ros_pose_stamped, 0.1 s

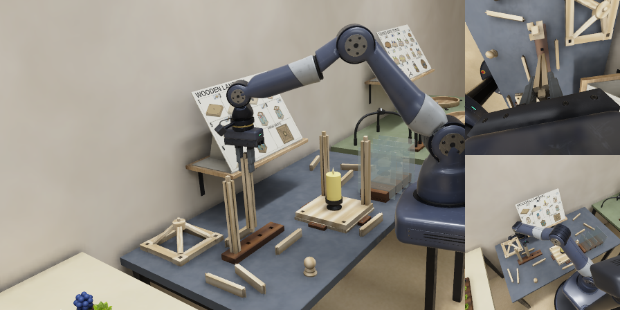R 587 193 985, 0 0 -100, 100 -7 0, 24. Base. Camera -58 1351 1462, 49 -82 -31, -87 -48 -9
pose: {position: {x: 0.5867, y: 0.1925, z: 0.9851}, orientation: {x: -0.730, y: -0.683, z: -0.002, w: 0.000}}
gripper: {position: 0.0236}
base: {forward: 0.0000, left: 0.0000, turn_left: 0.000}

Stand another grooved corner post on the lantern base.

pose: {position: {x: 0.5698, y: 0.1436, z: 0.9982}, orientation: {x: -0.621, y: -0.783, z: -0.001, w: 0.000}}
gripper: {position: 0.0002}
